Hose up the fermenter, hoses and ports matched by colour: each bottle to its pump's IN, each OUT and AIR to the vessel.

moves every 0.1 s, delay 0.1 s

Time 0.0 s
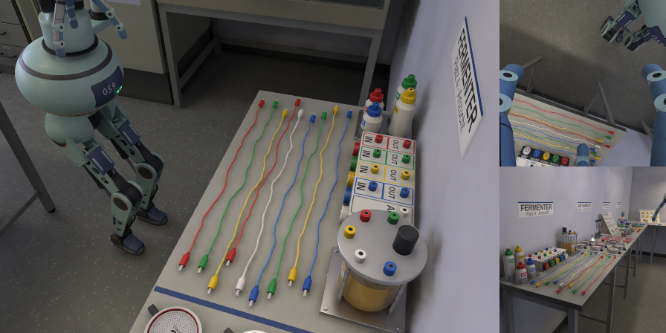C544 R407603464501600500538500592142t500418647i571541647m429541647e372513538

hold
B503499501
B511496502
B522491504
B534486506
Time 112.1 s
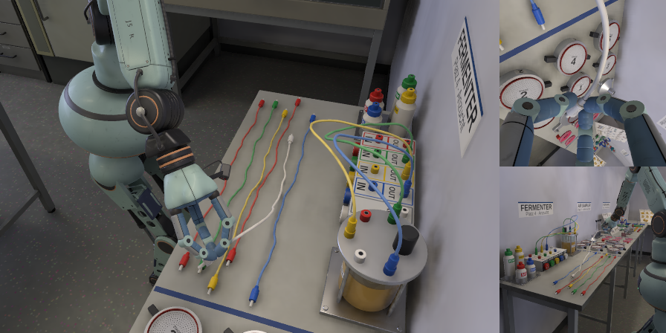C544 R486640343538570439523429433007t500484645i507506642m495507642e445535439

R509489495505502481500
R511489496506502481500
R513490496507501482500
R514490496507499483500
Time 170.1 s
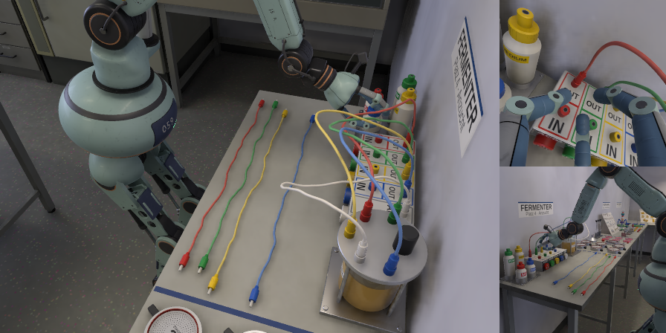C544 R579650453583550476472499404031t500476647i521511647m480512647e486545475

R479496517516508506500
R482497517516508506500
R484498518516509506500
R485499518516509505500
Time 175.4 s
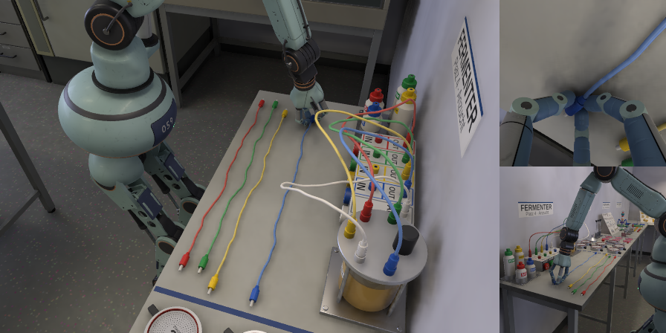C544 R546687496521596520404516525011t500482646i507506642m489506645e492551484

hold
hold
R499501501t500523488i482487486m521487484
R499491501t500529482i475483477m528483475
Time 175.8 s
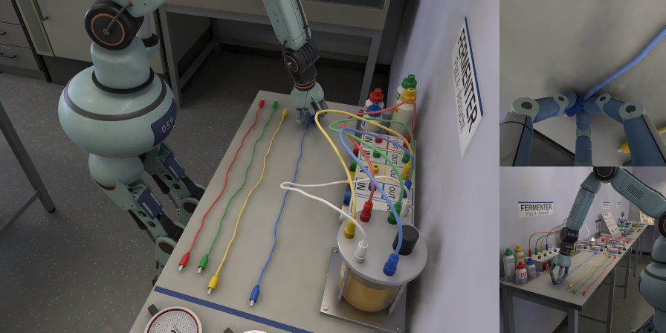C544 R546687496521596520404516524008t500483646i506506642m492506643e492551484

R500477501t500530481i474483476m527482475
R500466501500499499500t500524486i480485483m521485482
R501465500497496494500t500521488i484487487m518487486
R503467499493493489500
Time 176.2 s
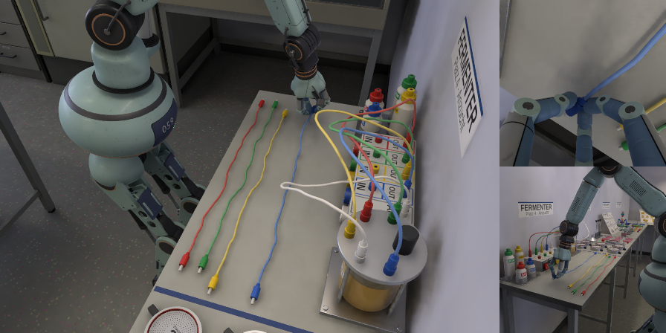C544 R546677496522596520404517523006t500484646i505506642m494506643e487545485

R506472499491491487500
R507477499490491487500
R508480499489491488500
R509482499488491488500
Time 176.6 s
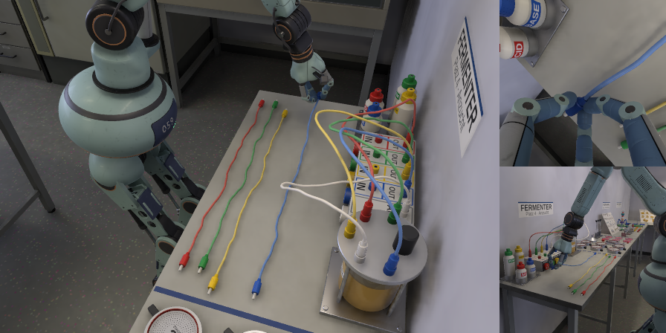C544 R549665495538592511407537508007t500484646i505506642m494506643e478536487

R510484499487491489500
R510486499487491490500
R510487500486492491500
R510487499485492491500
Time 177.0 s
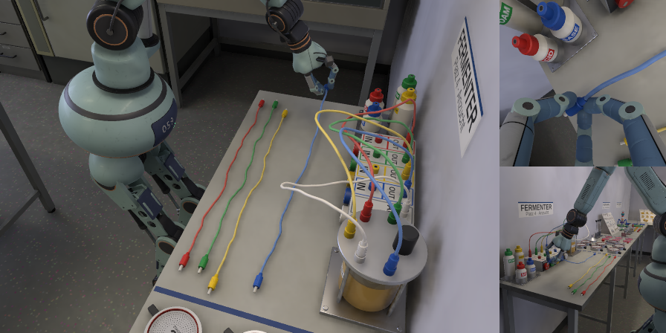C544 R554658494551586500415551487007t500484646i505506642m494506643e474532490

R510488499485492491500
R511489500485493492500
R511490500484493493500
R511490499483494494500
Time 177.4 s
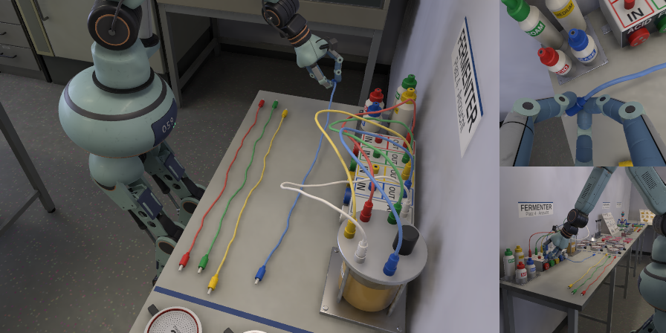C544 R558652494562577487424555466007t500484646i505506642m494506643e473532493

R511490499483494495500
R511491500483495495500
R512491499482495495500
R512492499482496496500
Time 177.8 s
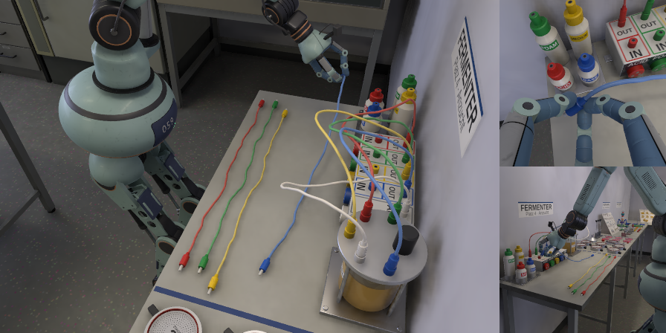C544 R563648493570567474432550446007t500484646i505506642m493506643e474533497

R512493498482497497500
R512493498482497497500
R513494498481498498500
R513495498481499499500
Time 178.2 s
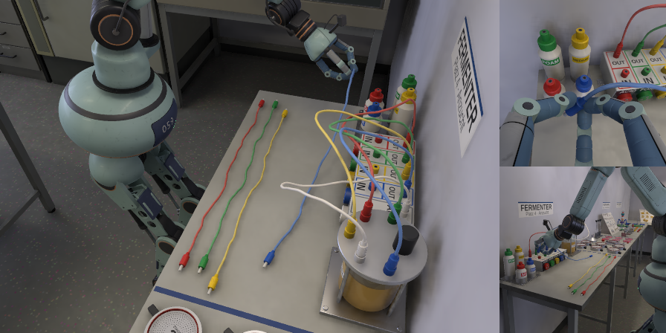C544 R569644492574555461437536431007t500484646i505506642m493506643e478536501

R513496497481501499500
R513497495482502499500
R515499494481502500500
R516501493481503500500
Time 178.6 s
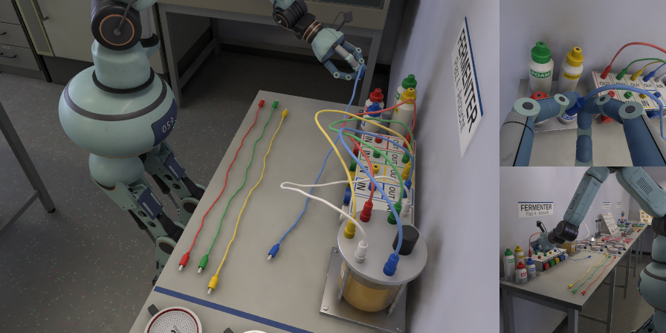C544 R575642490573542446436515425007t500484646i505506642m493506643e484543505

R516504491482505501500
R516508490483506501500
R515512488486505501500
R513515487491504501500t500523487i482486485m520486484
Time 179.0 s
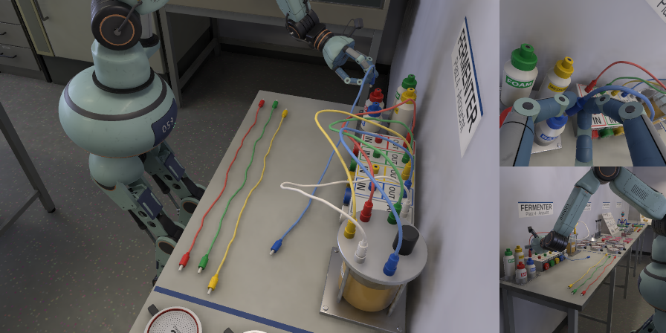C544 R582645485568527432431495428007t500484646i505506642m493506643e492554509

R511514489495502500500t500522488i483487486m519487485
R509511491i483487487m518487486
R505506495500500500500
hold
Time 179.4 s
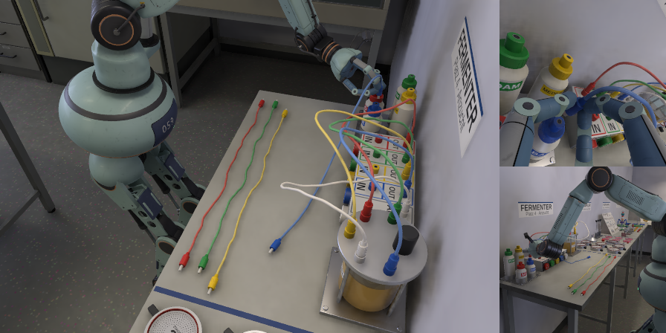C544 R586650480566523429429490431007t500484646i505506642m493506643e498564509

hold
hold
R500501501500499502500
R500502502499499504500
R500502502499499505500
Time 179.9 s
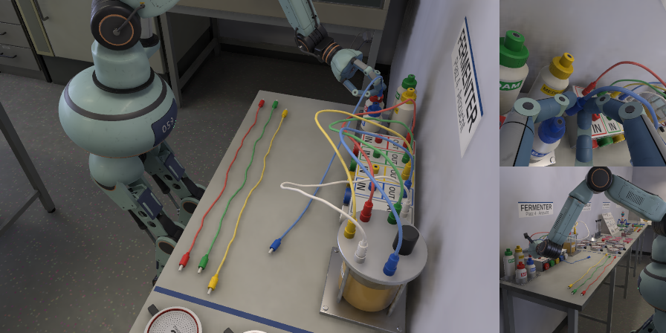C544 R586650480566524429429489430007t500484646i505506642m493506643e498564509

R500503501500499505500
R500505501500499504500
R500508500500500503500
R500512500
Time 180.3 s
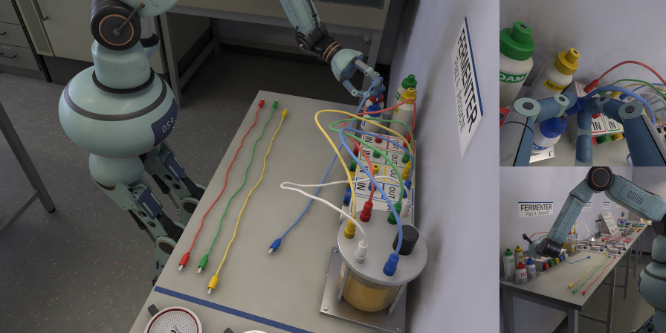C544 R586652481565528430431484429007t500484646i505506642m493506643e498564509

R500512500501500500500
R499508500
Rt500524486i479485483m521485482
Rt500527483i477483479m524483478
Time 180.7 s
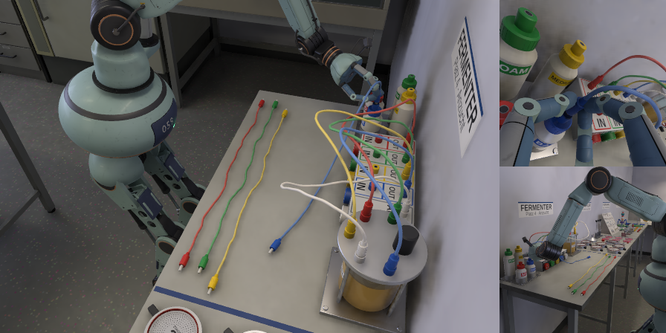C544 R586655481565529430431484429007t500484646i506506642m494507643e499566509

Rt500530481i474482476m527481475
R500504500t500531479i472481473m528480472
R500506499t500533477i471480470m530480469
R500508499501500501500i470480470m530479469
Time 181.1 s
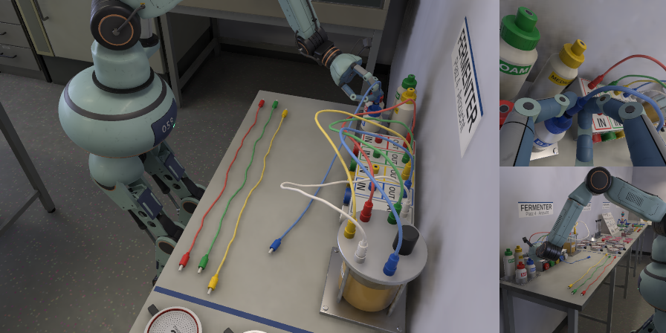C544 R586655481565529430431484429006t500484646i506506642m494507643e499566509

R500510499
R499512499502500501500
R499514499
R499515499501500501500
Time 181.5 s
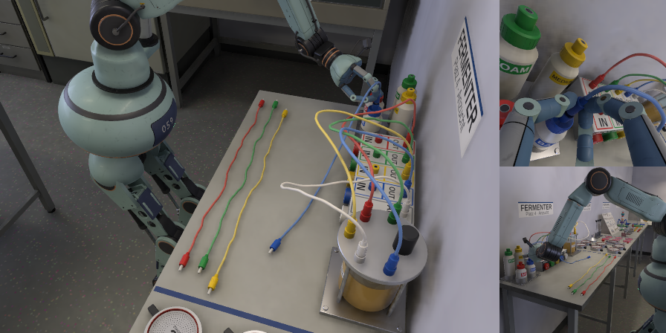C544 R586656481565529430431486429006t500484646i506507642m495507642e500567509

hold
hold
R499511499
hold
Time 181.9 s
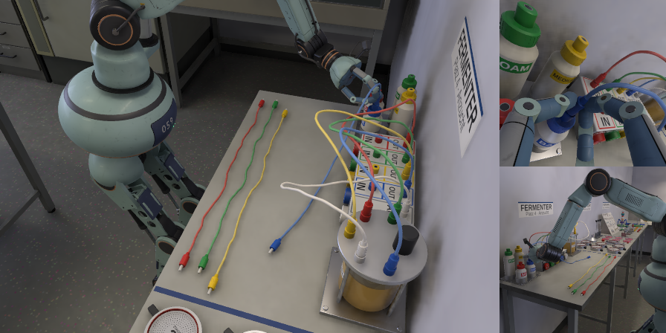C544 R586657481566528430431487429006t500484646i507507642m496507642e500568509

R499507500
R499503500
R499500500
R499498500
hold
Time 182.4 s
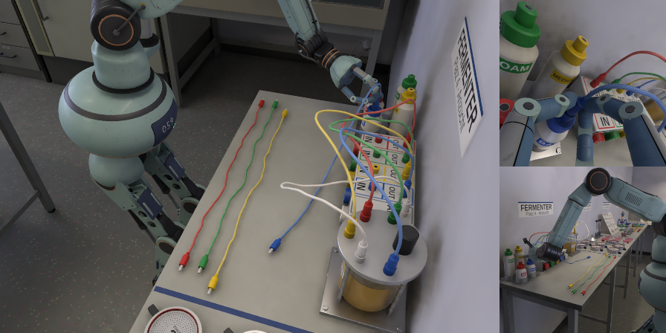C544 R586657481565530430431486429006t500484646i506506642m495507643e499567509

hold
R499498500
hold
R499497500
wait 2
R499500500500500500500
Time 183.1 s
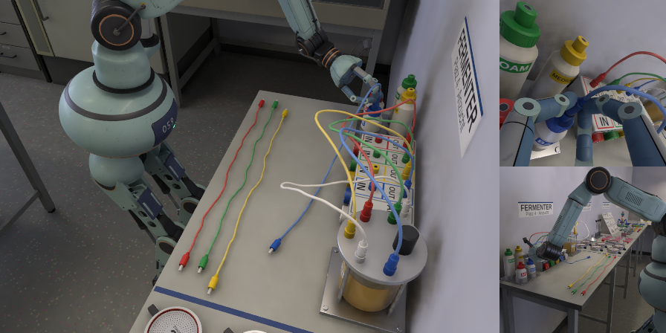C544 R586656481565530430431486429005t500484646i505506642m494506643e499566509

hold
hold
hold
R500500500
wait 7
Ri471480470
Rt500526483i478484480m523484478
Rt500509495i496495496m505494495
Rt500495500i513504504m488504503
Rt500493501i516506505m485506504
Rt500493501i518506505m483506504
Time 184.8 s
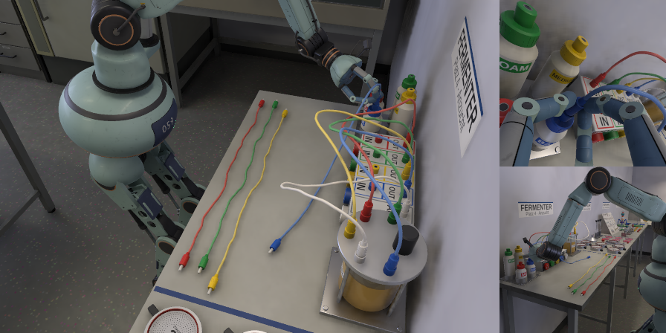C544 R586657481565530431431486429009t500482646i506507642m493507643e499566509

Ri510504503m490504503
Rt500499500i503501500m497501500
Ri499500500m501500500
hold
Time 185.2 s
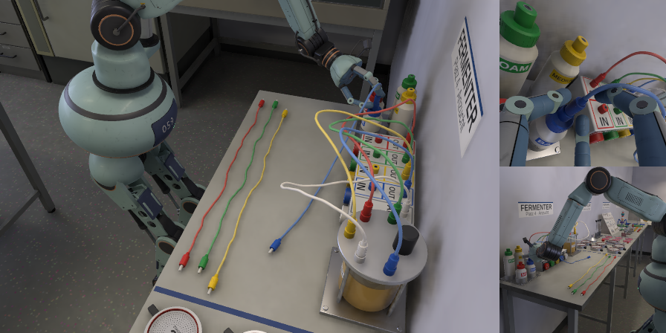C544 R586657481565530430431486429034t500476647i522512647m478512647e499566508

Ri499500500
R495496505
R489491511
R484487516500498501500
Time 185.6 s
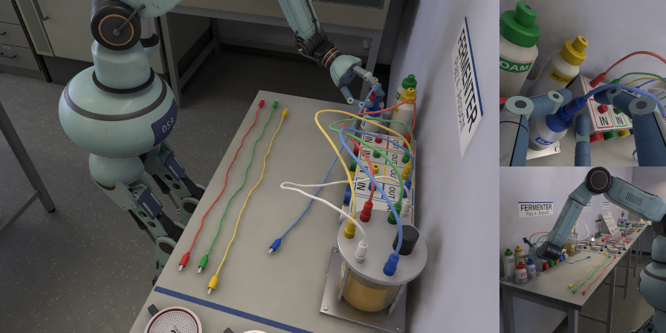C544 R585656481565530431431485429032t500476646i521512647m479512647e499565509

R482487518500496503500
R481488512500492507500
R481490505500489510500
R481492497500487512500
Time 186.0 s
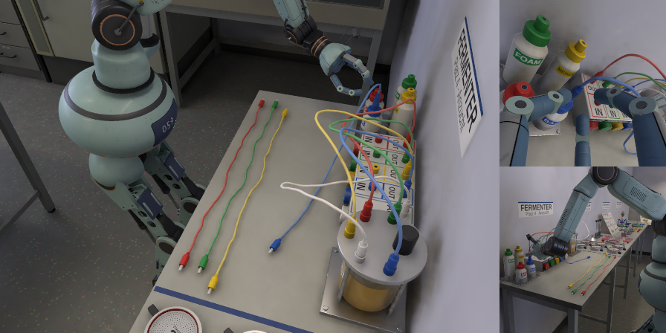C544 R578651488568534435437482424032t500476646i521512647m479512647e493556511

R480494491501487514500
R479495483501487515500
R478496477500488515500
R477498470500488515500
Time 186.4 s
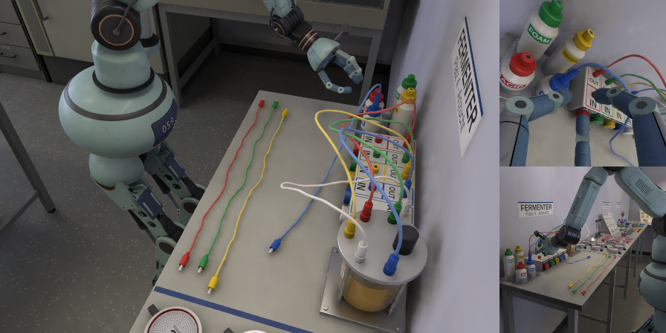C544 R569648485572547449457472414032t500476646i521512647m479512647e484543503

R477499466501488515500
R475499460501489515500
R475499456500489515500
R476500452500489516500
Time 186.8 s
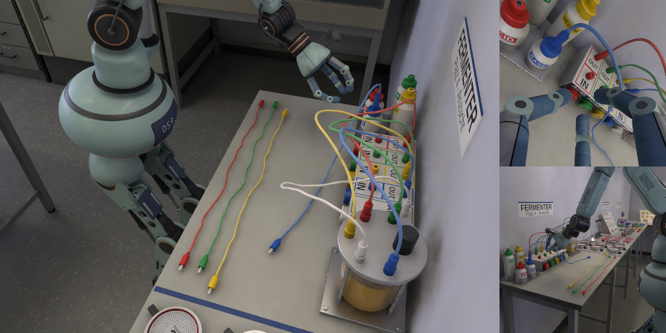C544 R559648471568563462480466408032t500476646i521512647m479512647e475533490

R476501450499490515500
R477502449499490515500
R478502450499491514500
R479502450499491514500
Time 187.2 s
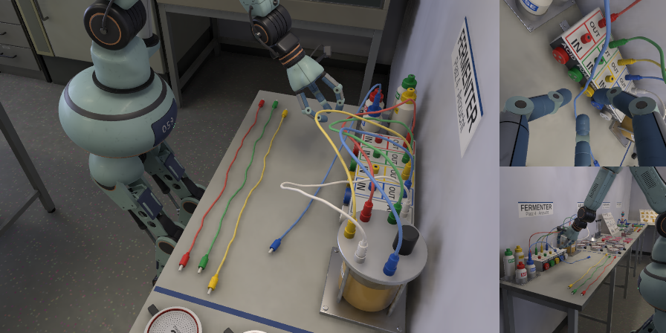C544 R548648450558576471504462407032t500476646i521512647m479512647e466528479

R479503449499490515500
R479505450498489515500
R479506450498489515500
R479506452498489515500
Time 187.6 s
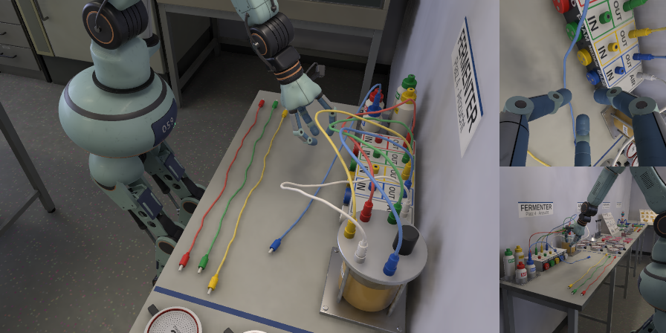C544 R539650429545587478526464411032t500476646i521512647m479512647e463529469

R480506453498488515500
R483507457499488515500
R484507460499489515500
R485508462499489515500
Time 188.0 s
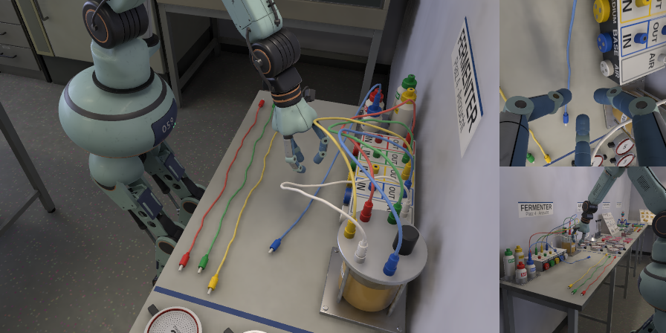C544 R531652409528594483549470418032t500476646i521512647m479512647e465533459

R485509464499489515500
R487510468499489515500
R488511470499489515500
R489513472500489515500
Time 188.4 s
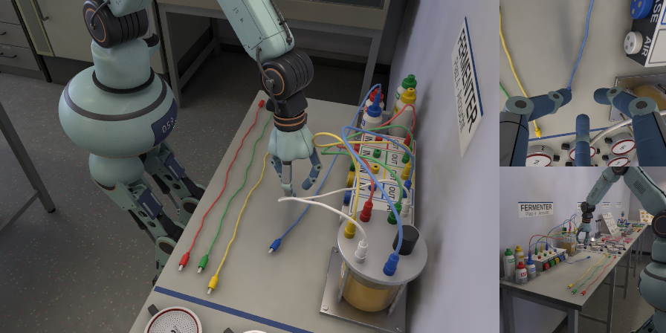C544 R524656394509598485567483428032t500476646i521512647m479512647e469541450

R489515475500489515500
R491518480501489515500
R493519484501489515500
R496519489501491513500
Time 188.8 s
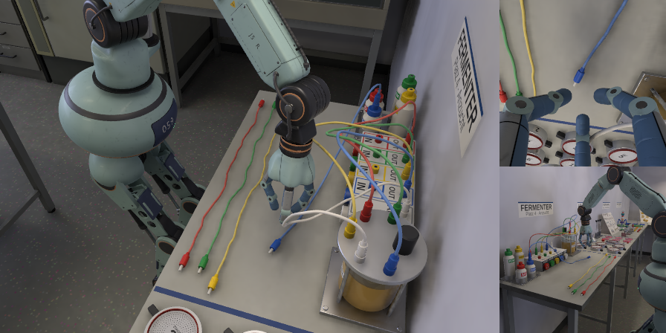C544 R518663383490598486581500441032t500476646i521512647m479512647e474552442

R498519494501493510500
R499519498501495506500
R500517500500498503500
R500510500
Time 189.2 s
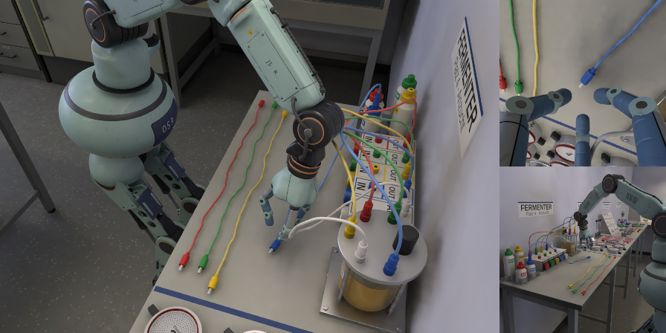C544 R517671380476596486586514450032t500476646i521512647m479512647e479562438

hold
hold
hold
hold
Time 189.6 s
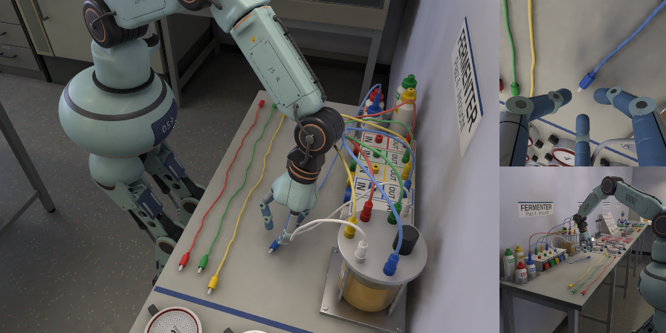C544 R517673380475596485586514451032t500476646i521512647m479512647e480564438

hold
hold
R500506500
R501512501500499500500
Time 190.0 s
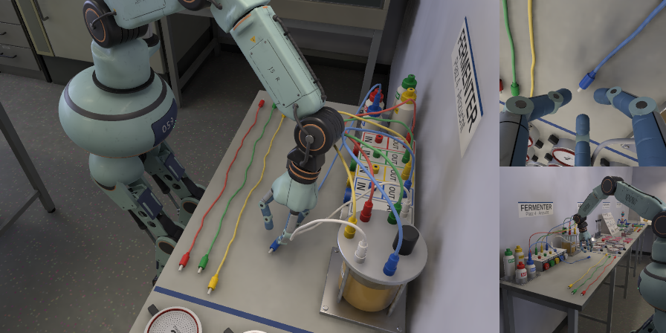C544 R517673380475596485586514450032t500476646i521512647m479512647e480564438

R501518501500498500500
R501519501500498500500
R500517500
R500513500
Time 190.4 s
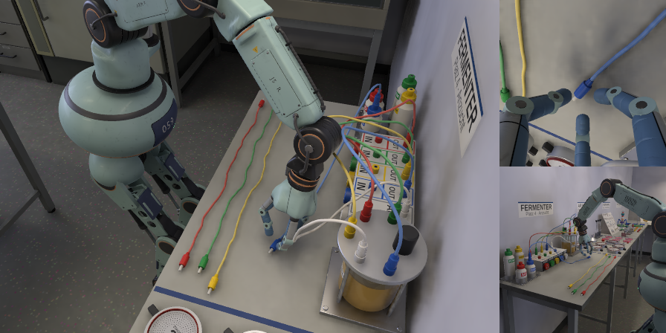C544 R517680380476596485587514452032t500476646i521512647m479512647e482568437

R500506500
hold
hold
hold
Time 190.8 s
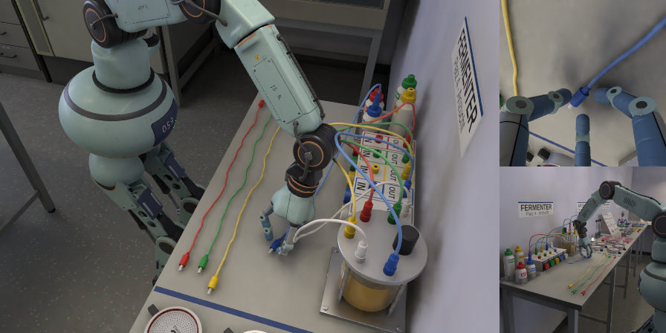C544 R517683380476596485587514452032t500476646i521512647m479512647e482570436

R500508500t500505500i495497500m505497500
R500515500
R500516500t500505500i495497500m505497500
R499515500t500505500i499500502m505497500
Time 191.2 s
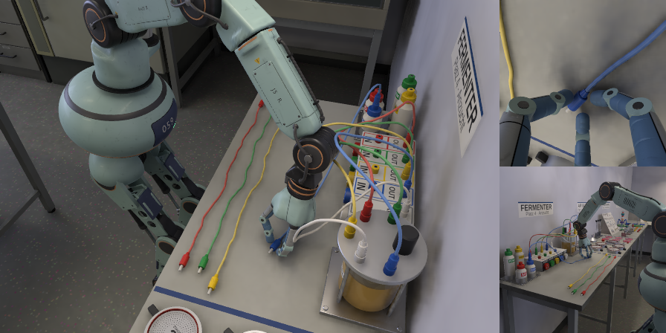C544 R517686380476596485587514452022t500480647i514508645m482510647e483572435

R498512500t500500499i507504504m505498500
Rm505498500
R498513500m505498500
Rm502501500
